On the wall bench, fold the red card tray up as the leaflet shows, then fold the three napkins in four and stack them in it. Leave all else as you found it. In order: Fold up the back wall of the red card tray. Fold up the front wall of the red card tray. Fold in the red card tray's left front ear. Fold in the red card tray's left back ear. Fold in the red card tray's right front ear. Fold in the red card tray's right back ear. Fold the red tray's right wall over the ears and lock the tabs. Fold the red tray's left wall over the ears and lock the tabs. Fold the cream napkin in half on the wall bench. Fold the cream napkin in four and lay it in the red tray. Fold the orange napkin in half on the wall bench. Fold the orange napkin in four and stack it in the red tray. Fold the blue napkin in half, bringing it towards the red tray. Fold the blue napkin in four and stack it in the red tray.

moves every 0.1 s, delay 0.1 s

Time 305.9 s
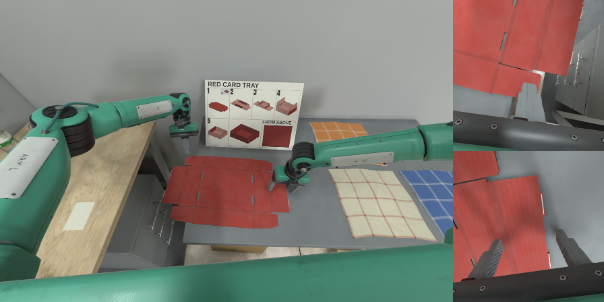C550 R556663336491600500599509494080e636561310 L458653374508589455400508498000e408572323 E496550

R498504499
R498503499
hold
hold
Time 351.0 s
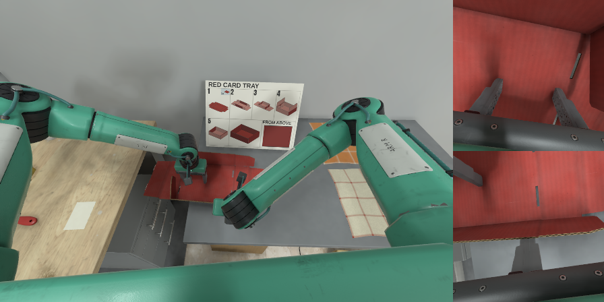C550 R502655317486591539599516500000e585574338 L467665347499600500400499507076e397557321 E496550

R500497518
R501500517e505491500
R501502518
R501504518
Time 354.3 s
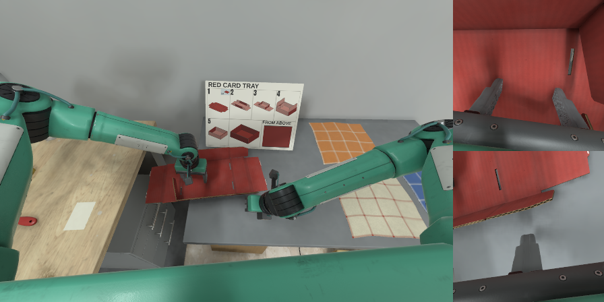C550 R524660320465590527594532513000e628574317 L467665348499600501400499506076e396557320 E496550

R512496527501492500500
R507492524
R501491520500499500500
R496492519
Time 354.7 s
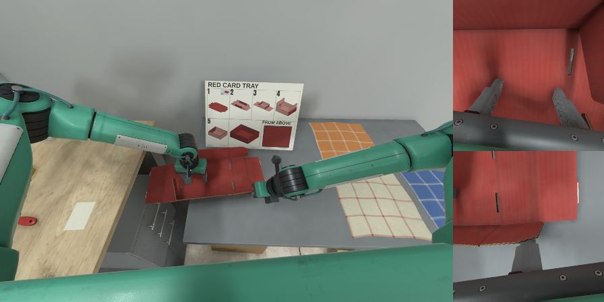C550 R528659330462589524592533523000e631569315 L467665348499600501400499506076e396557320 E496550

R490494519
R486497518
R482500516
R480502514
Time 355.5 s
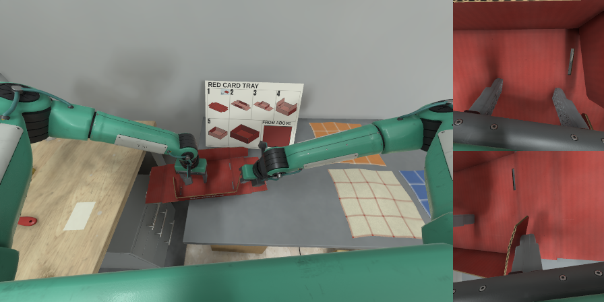C550 R515657344458589519590538522000e617565326 L467665347499600501400499506076e396557320 E496550

R477499504497499503500
R479500497
R481502492
R483503489
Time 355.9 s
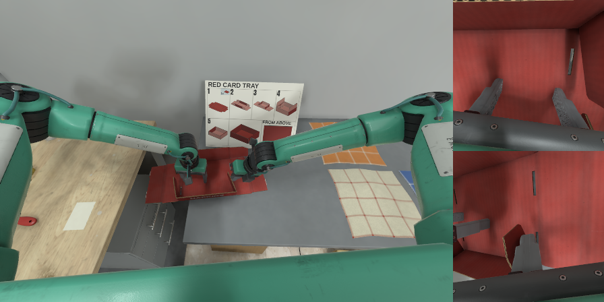C550 R506657345455588515588541522000e611566329 L467665347499600501400499506076e396557320 E496550

R486504487
R489504487
R491504487
R493504487
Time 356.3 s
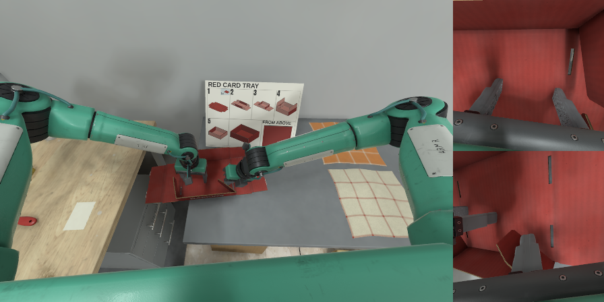C550 R501659341455588515588541522000e608570330 L467665347499600501400499506076e396557320 E496550

R494503488
R495503489
R496501493
hold
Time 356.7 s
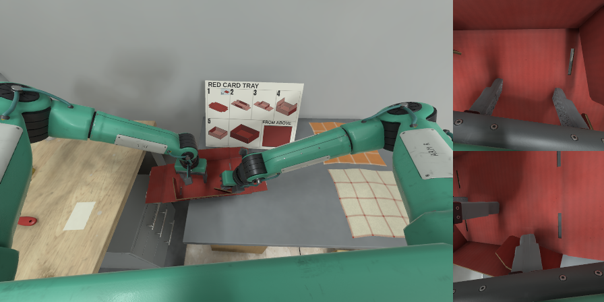C550 R498661336455588515588541522000e606573331 L467665347499600501400499506076e396557320 E496550

hold
R500500500
R500500502e498495502
R504497510
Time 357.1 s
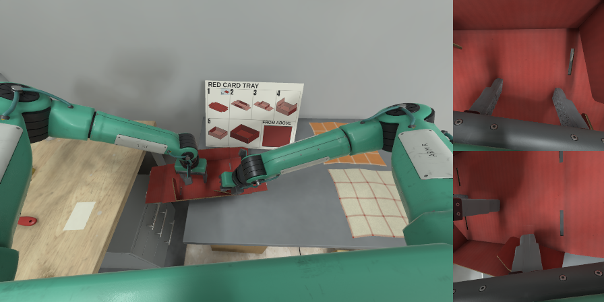C550 R498661336455588515588541522000e606574331 L467665347499600501400499506076e396557320 E496550

R508493518
R513490522
R516487522499500499500
R521485519493501498500
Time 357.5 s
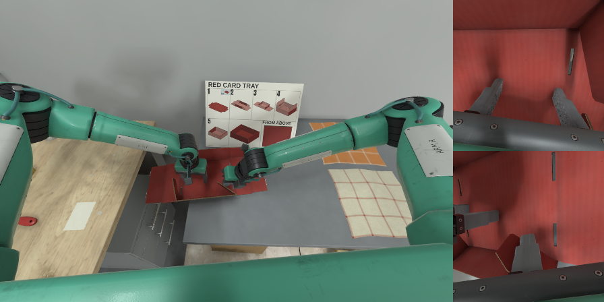C550 R501658342455588515588541522000e608569331 L467665347499600501400499506076e396557320 E496550

R525484512488501497500
R529484503491500497500
R529485497497500498500
R522489506500502496500
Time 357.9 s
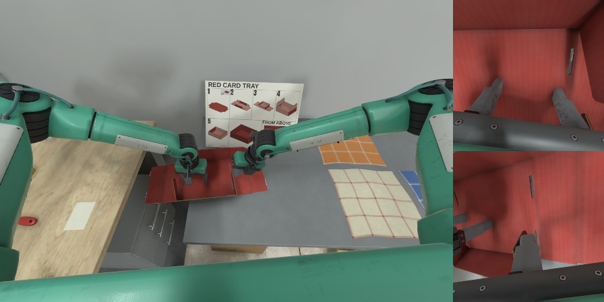C550 R511652348458591505590541517000e613557329 L467665347499600501400499506076e397557320 E496550

R512492522500504492500
R505492531500505490500e483486510
R504492533501505490500e480486511
R505492532501505490500e481488510
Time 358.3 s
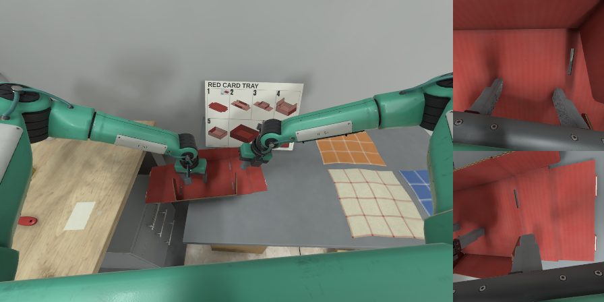C550 R518647356468595507594531512000e612551329 L467665347499600501400499507076e396557320 E496550

R505493532501506491500e480492510
R502495532501505492500e479495510
R500498532501504492500e476498511
R499500532500503493500e475501511
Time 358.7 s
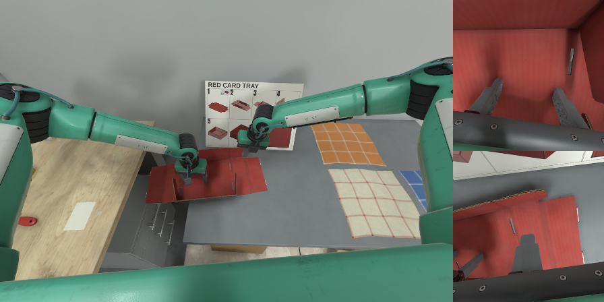C550 R519645368479597510598520505000e606548332 L467665347499600501400499506076e396557320 E496550

R499501532500503494500
R499501532500503494500
R499502530501503494500
R499509523501502496500
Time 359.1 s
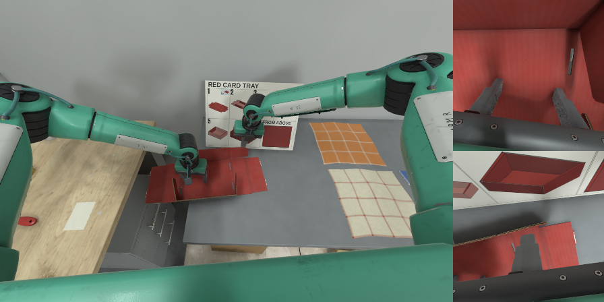C550 R519645384490599510600510500000e594549337 L467665347499600501400499507076e396557320 E496550

R499515515
R499512507
hold
hold
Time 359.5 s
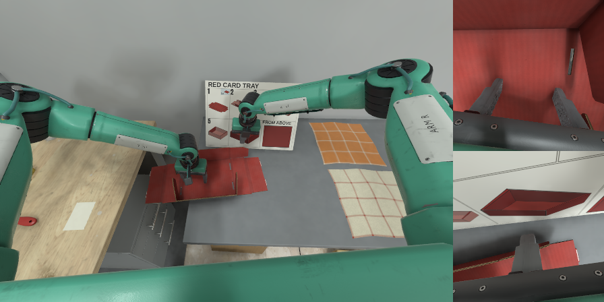C550 R518650389493599511600507499000e591553338 L467665347499600501400499507076e396557320 E496550

hold
R501510496
R501518491
R502516483
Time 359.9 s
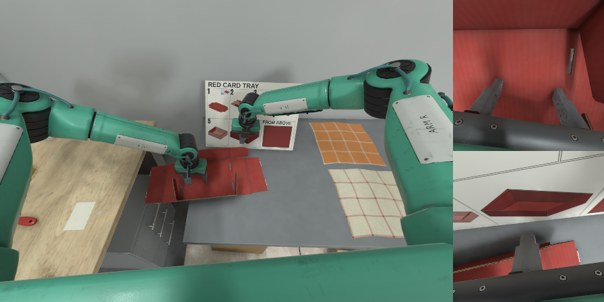C550 R519653389493599511600507499000e591555338 L467665347499600501400499507076e396557320 E496550

R503507479499499500500
R505503475496498504500
R506504473493496507500
R503503478492496509500e518510494
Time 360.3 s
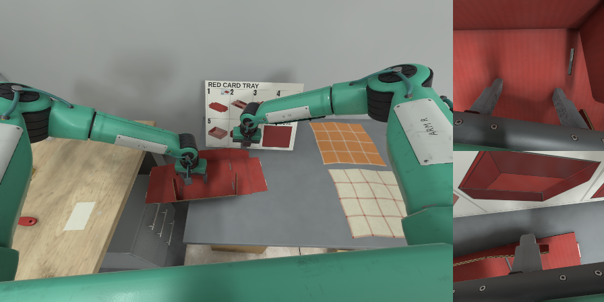C550 R520656381491599509600509501000e595555337 L467665347500600501400499507076e397557320 E496550

R498502484492496509500 Le502503501
R494500488492496508500
R493499488492496508500
R489501485492495510500
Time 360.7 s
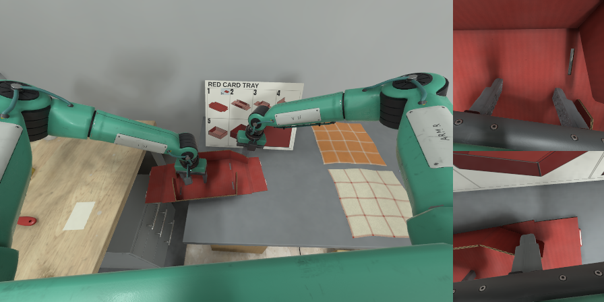C550 R519657373477597495597523505000e602560334 L467665347499600501400499507076e397556320 E496550

R485502484492495512500
R482503483492497511500
R481503484493500509500
R480503483496501506500
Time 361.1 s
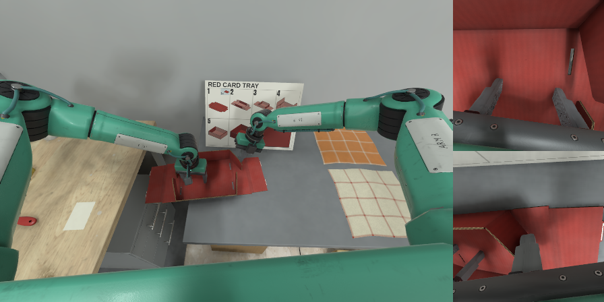C550 R514657368465592484593537507000e604566333 L467665347499600501400499507076e397556320 E496550

R480502485
R479501490
R479501497
R480501502
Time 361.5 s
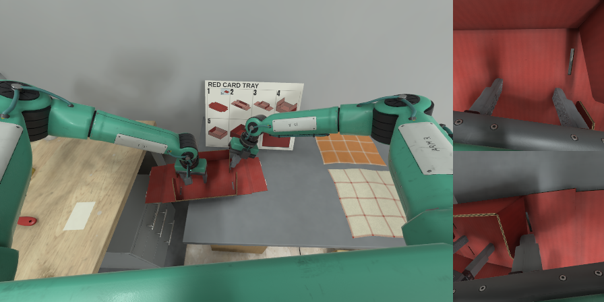C550 R505659362460590481591542505000e600570334 L467665347499600501400499507076e397556321 E496550

R482502506
R484502508
R486503509
R489503509
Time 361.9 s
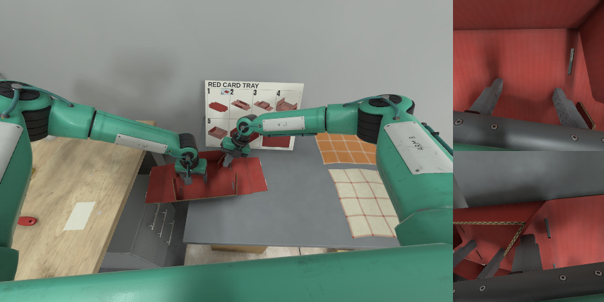C550 R498660364460590480591542505000e595571336 L467665347499600501400499507076e397556321 E496550

R490502509
R492502509e487503503
R493502508e489502502
hold
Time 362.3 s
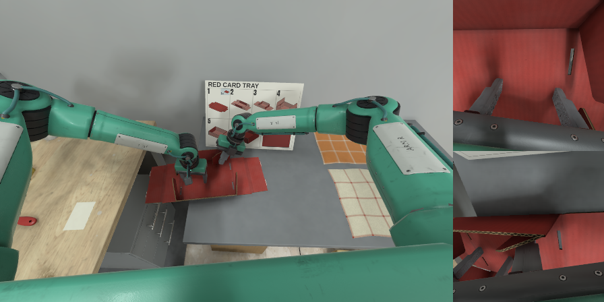C550 R494661369460589480591542505000e588573337 L467665347499600501400499507076e397556321 E496550

hold
hold
R505497492
R511495484
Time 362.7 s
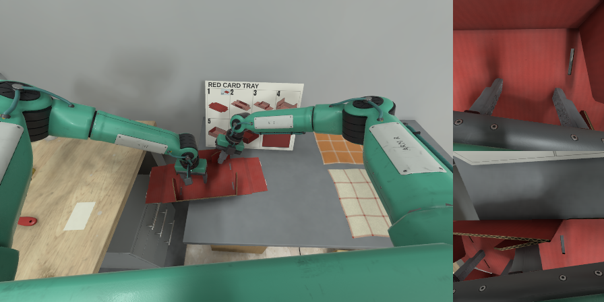C550 R493661369460589481591542505000e588574337 L467665347499600501400499507076e397556321 E496550

R516493480
R519490480
R524487484
R527487490501500500500
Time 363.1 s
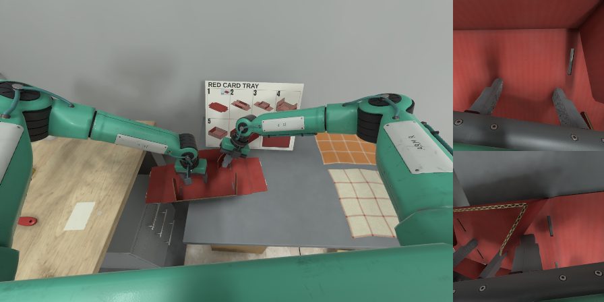C550 R501658361460590481591542505000e600569334 L467665347499600501400499507076e397556321 E496550

R531487502504500502500e530490488
R534487512508500505500e534494484
R537492509506500507500e538501479 L499505498
R538497500503500508500e539508475 L500503499
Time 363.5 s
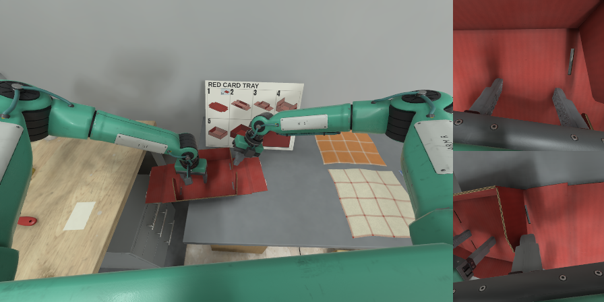C550 R512653362457589487589544508000e610565330 L467665347500600501400499507076e397556321 E496550

R538499494501500509500e539510472 L500503499500501499500
R538498493502500509500e537511470 L500503499500501498500
R538499493501500509500e535509469 L500503499500500497500
R537498493501501509500 L500502499500500496500
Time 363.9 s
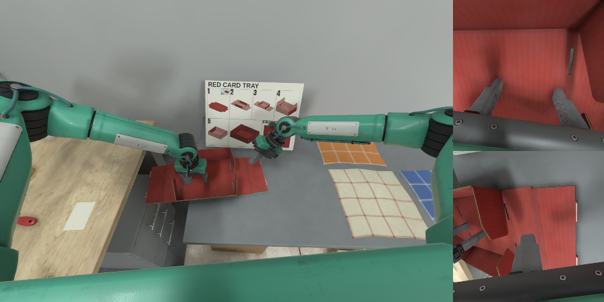C550 R528652361446583490583555510000e627569318 L467665347500600500400500507076e396556320 E496550

R538499493501501509500 L500502499500500496500
R536499494501500509500 L500502499500500496500
R523505496 L500502499500500496500
R508511498500500502500 L500502499500500495500
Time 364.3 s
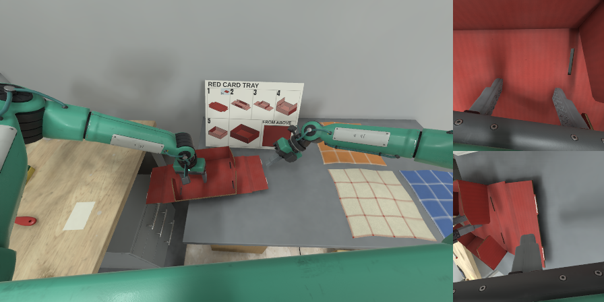C550 R546651359434575491574566510000e641573303 L467665347505600500400505507076e393557319 E496550

R499514499 L499502499500500495500
R499515499 L499502499500500496500
R500514500 L500503499500500497500
R500513499 L500503499500500497500
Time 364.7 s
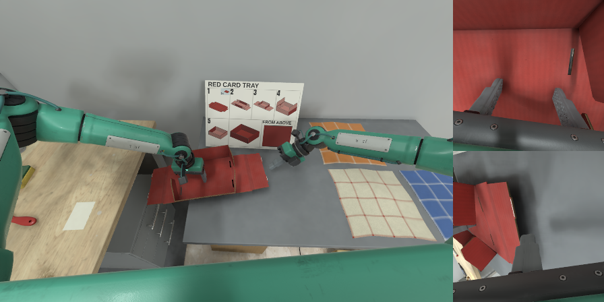C550 R547658359434574491574567510000e640576304 L467665347511599500401511507076e390558317 E496550

R500508499
hold
L500503499
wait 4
R498499499
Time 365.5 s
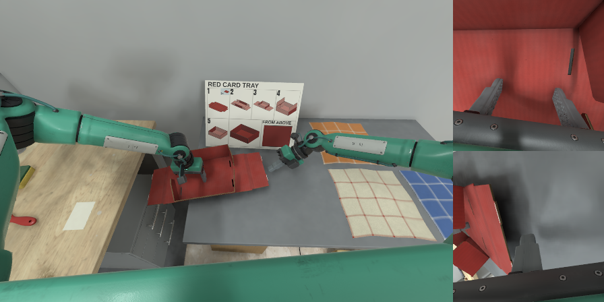C550 R547660359434574491574567510000e640577304 L467665347512599500401512507076e389558317 E496550

hold
hold
hold
R491501499e494499507
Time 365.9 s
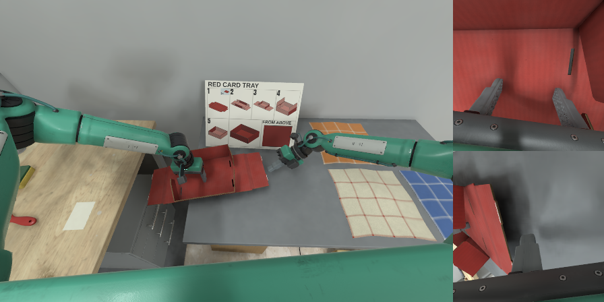C550 R546660359434574491574567510000e640577304 L467665347512599500401512507076e389558317 E496550

R483502498
R481501497
R485500497
R488498498 L500503499500500502500
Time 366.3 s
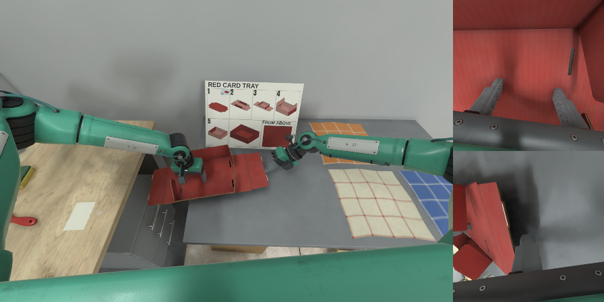C550 R540662358434574491574567510000e637578307 L467665347513599500401512507076e390559317 E496550

R488498498 L500503499500500504500
R491497498 L500503499500500505500
R491495498 L500503499500500505500
R492494498500500501500 L500503499500500505500
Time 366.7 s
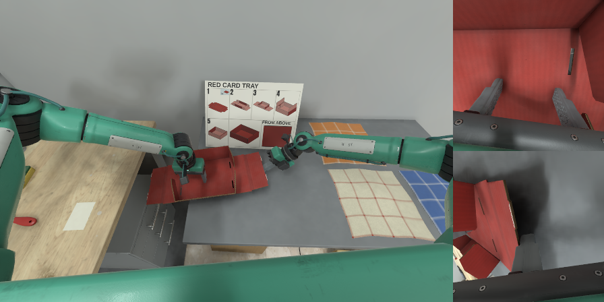C550 R537661358434574491574567510000e635577308 L467665347505600500400505507076e393557319 E496550

R493494498500500502500 L500504499501500505500
R494495498 L500505499
R492493498 L500507498500500502500
R484486498500500502500
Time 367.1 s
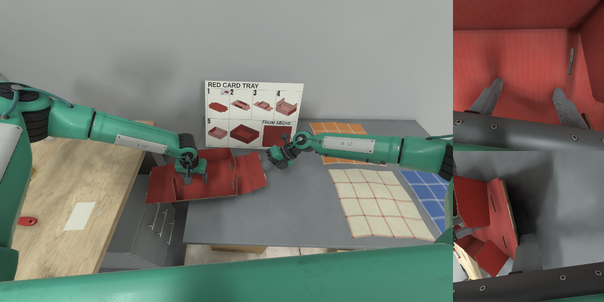C550 R535659358433573491573568510000e635577308 L467665347500600501400500507076e396557320 E496550

R477479497500500504516
R476479496e493494509
R477484496e490494512 L499507499
R482493497e492498509
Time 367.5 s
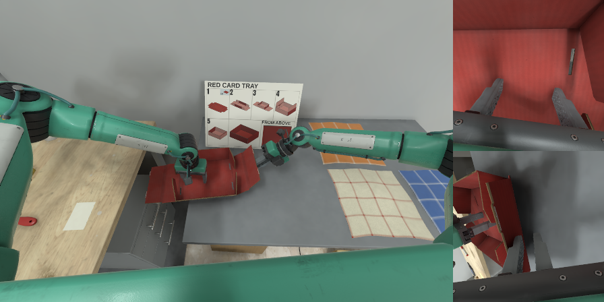C550 R527651357430571491570570509015e634575310 L467666347499600500400499507075e396557321 E496550

Re496501504
hold
hold
hold
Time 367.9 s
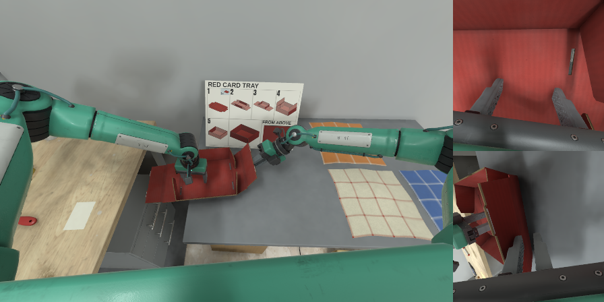C550 R525650356430571491570570510016e633574312 L467665347499600500400499507075e397557321 E496550

hold
R494498499500500500506
R490496498500500500512
R488495498499500501500
R489496498499499502507
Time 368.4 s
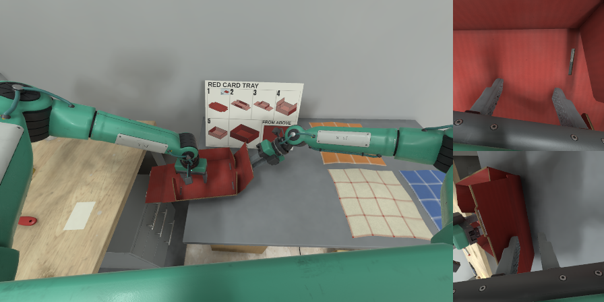C550 R523649356430571491570571509027e632574313 L467665347499600500400499507075e397557321 E496550

R489497498
R489497498500500501506
R488498498
R489499498500500500505
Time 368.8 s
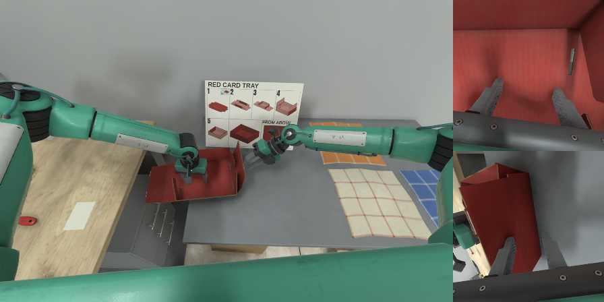C550 R519648356428569491569572509040e630575315 L467665347499600500400499507075e397557321 E496550

R489500498
R489500498500500499505
R489501498
R490500498500500500503
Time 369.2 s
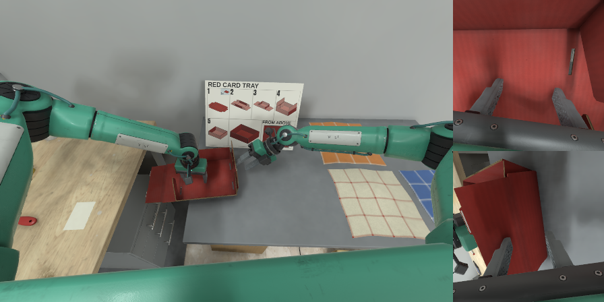C550 R514648355429570491569572509050e627574317 L467665347499600500400499507075e397557321 E496550

R490501498e492498507
R489500498e492498507
hold
hold
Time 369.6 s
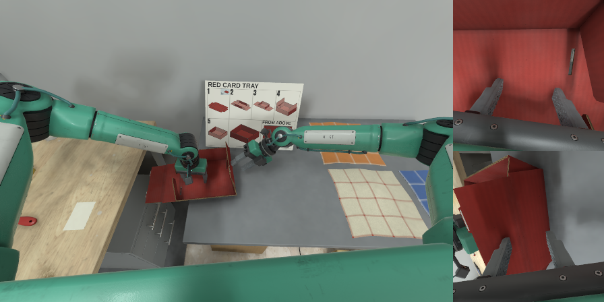C550 R511648354429569491569572509052e625574319 L467665347499600500400499507075e397557321 E496550

R498499499
hold
R498498499501499500505
R499494500
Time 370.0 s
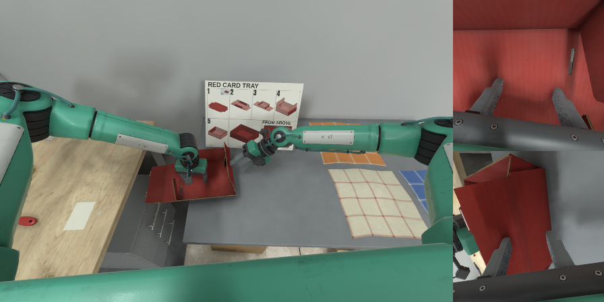C550 R510648354429569491569572509052e625574319 L467665347499600500400499507075e397557321 E496550

R500490500500500500505
R499488500
R498488499
R495494499500500501500
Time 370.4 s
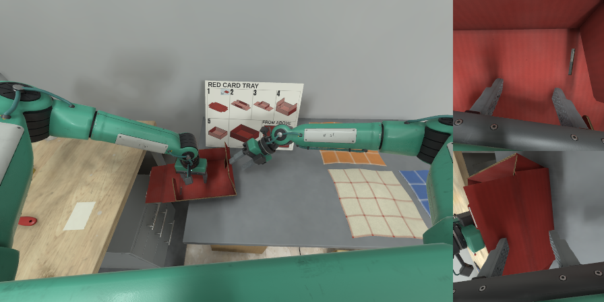C550 R510645354429570491569572509061e625572319 L467665347499600500400499507075e397557321 E496550

R492500499500500502500
R491505499
R491507499
R491509498
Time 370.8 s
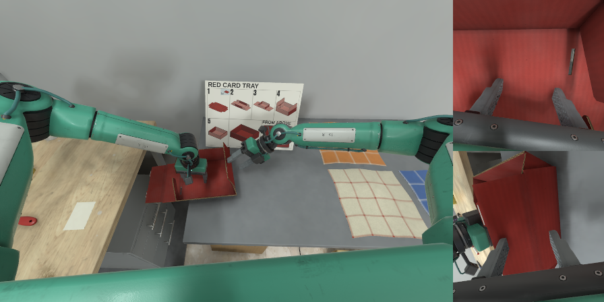C550 R508645354427568491567573509062e624574320 L467665348499600500400499507075e397557321 E496550

R492510498
hold
R499504499
hold
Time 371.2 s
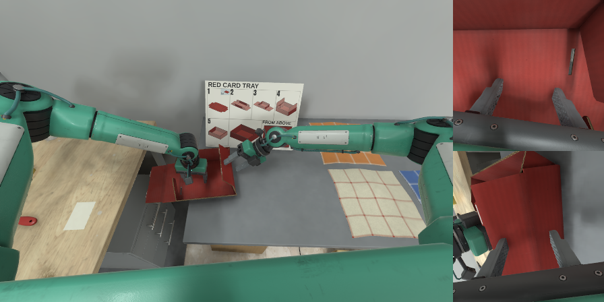C550 R505647354427568491567574509062e622575321 L467665348499600500400499507075e397557321 E496550

hold
R499503499500500497497
R498504499500500494495
R498505499501499492500
